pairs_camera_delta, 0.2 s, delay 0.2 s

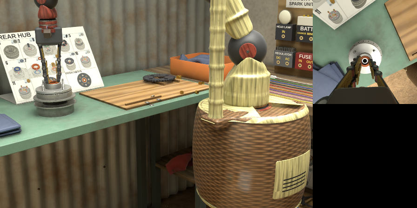R -377 -100 1582, 2 96 27, 98 -7 21, 26. Base. Camera 1306, -1 -96 -27

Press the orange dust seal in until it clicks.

position x=+0 y=-1 z=+0 rotation rx=+0.0 ry=+0.1 rz=-0.2 grip=-1 | base forward=+0 left=+0 turn_left=+0.0
